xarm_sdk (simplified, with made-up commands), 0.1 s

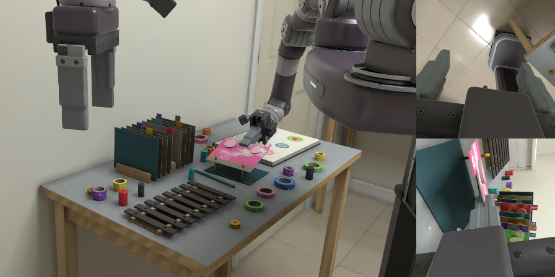R 248 -395 76, 46 81 -36, 18 31 93, 1. L 466 338 361, 0 0 -100, 0 -100 0, 94. Base. Camera 284 873 515, 6 -95 -32, -99 -8 6
right.set_servo_cartesian([248.5, -395.0, 75.8, 111.1, -0.3, 150.6])
right.set_gripper_position(5)
left.set_servo_cartesian([465.8, 337.7, 361.2, 180.0, 0.1, 0.0])
left.set_gripper_position(850)
base.move(0.0, 0.0, 0.0)

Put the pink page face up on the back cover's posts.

right.set_servo_cartesian([247.9, -393.9, 70.2, 111.1, -0.3, 150.6])
right.set_gripper_position(1)
